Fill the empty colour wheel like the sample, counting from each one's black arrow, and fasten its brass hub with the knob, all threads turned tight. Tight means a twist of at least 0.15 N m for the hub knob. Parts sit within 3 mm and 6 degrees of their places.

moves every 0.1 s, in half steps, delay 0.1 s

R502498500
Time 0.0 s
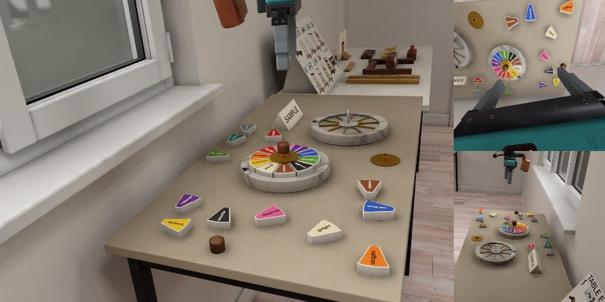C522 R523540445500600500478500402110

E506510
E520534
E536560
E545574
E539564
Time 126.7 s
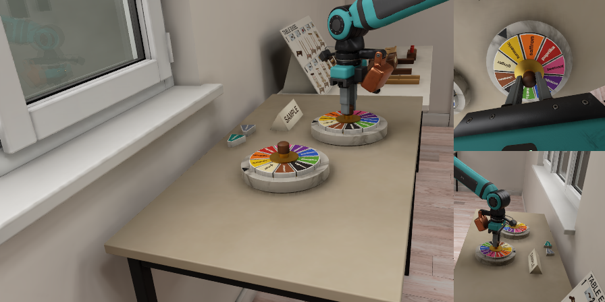C522 R571596534499600500566500575029

R502498499500404500500
R503496498501380502500
R501496497503370501500
R501496498502368501500
R502498498502368500500
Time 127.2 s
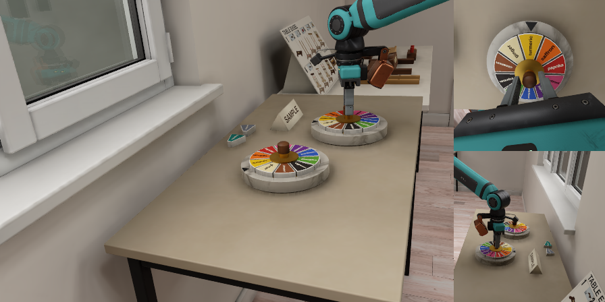C522 R571596534499600500505501600037

R502498498502368500500
R501498498502368501500
R501496498502368501500
R500496497501368501500
R500496497503368500500
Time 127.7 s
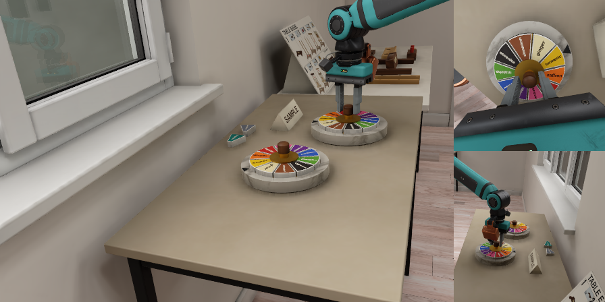C522 R571597534499600500420499560037

R501498497502368499500
R503498497502368500500
R502498498500368500500
R502496498500366502500
R501496498499366502500
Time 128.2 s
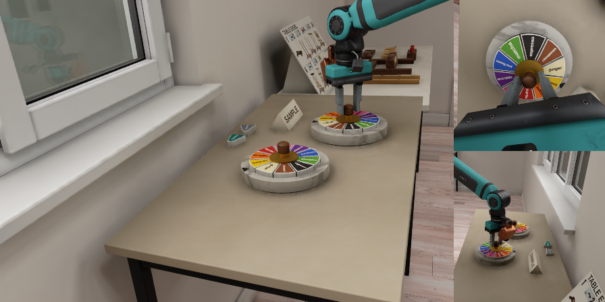C522 R571597533500600500406500466037

R501496498502368501500
R501498499501368501500
R502498499501368502500
R502498499500368500500
R501496498500368500500
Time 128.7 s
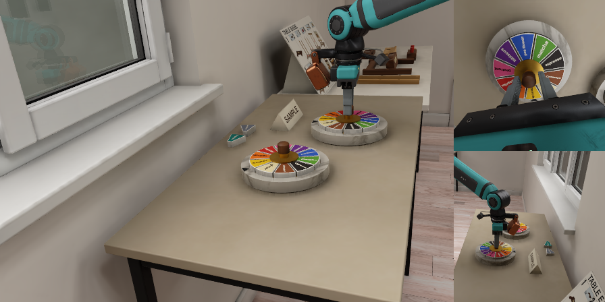C522 R571597533499600500476500403037

R502496498502368500500
R501496496502368500500
R501498498502368501500
R501498498500368500500
R501498499500368500500
